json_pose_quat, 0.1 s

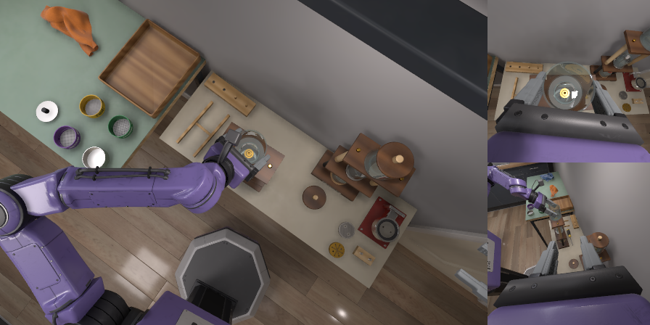R 504 -273 1359, 29 81 -51, 95 -29 9, 44. L 552 132 1138, 68 -22 -70, -29 -96 1, 83. Base. Camera 428 89 1794, 13 6 -99, 45 -89 0
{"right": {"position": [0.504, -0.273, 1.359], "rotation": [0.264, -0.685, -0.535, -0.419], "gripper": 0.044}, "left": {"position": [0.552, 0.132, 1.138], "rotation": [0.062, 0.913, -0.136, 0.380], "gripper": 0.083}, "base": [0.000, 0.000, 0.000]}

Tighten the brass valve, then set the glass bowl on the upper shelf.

{"left": {"position": [0.551, 0.132, 1.132], "gripper": 0.073}}
